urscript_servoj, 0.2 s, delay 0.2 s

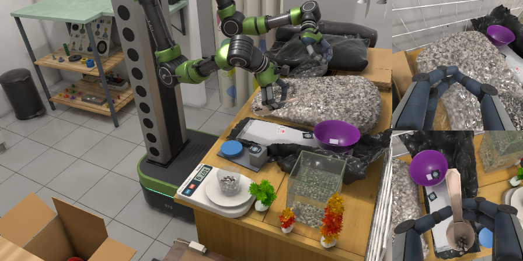R joints 14 10 112 41 -94 89, 603 -278 878, 48 -11 -87, -19 -98 1, 11, tips 0 -15 128, 12 13 130, -12 13 130. L joints 9 13 93 63 -97 41, 647 138 855, 66 -44 -61, -55 -83 0, 0, tips 0 0 141, 12 -7 142, -12 -5 149. Torso joints 548. Base. Camera 880 -1224 1504, -44 68 -58, 87 48 -10
servoj([0.2507, 0.1742, 1.9509, 0.7142, -1.6388, 1.5539]) # right
rq_move(233) # right
set_thumb([0.000, -0.015, 0.128]) # right
set_index([0.012, 0.013, 0.130]) # right
set_middle([-0.012, 0.013, 0.130]) # right
servoj([0.1612, 0.2335, 1.6193, 1.0999, -1.6944, 0.7164]) # left
rq_move(255) # left
set_thumb([0.000, 0.000, 0.141]) # left
set_index([0.012, -0.007, 0.142]) # left
set_middle([-0.012, -0.005, 0.149]) # left
set_torso([0.548])
set_base([0.000, 0.000, 0.0000])

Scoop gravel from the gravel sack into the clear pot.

servoj([0.4750, 0.3202, 1.7688, 0.7673, -1.7258, 1.4527]) # right
rq_move(255) # right
set_thumb([0.000, -0.002, 0.120]) # right
set_index([0.012, 0.003, 0.125]) # right
set_middle([-0.012, 0.003, 0.124]) # right
servoj([0.1626, 0.2319, 1.6227, 1.0972, -1.6924, 0.7185]) # left
set_thumb([0.000, -0.014, 0.134]) # left
set_index([0.012, -0.004, 0.141]) # left
set_middle([-0.012, 0.018, 0.137]) # left
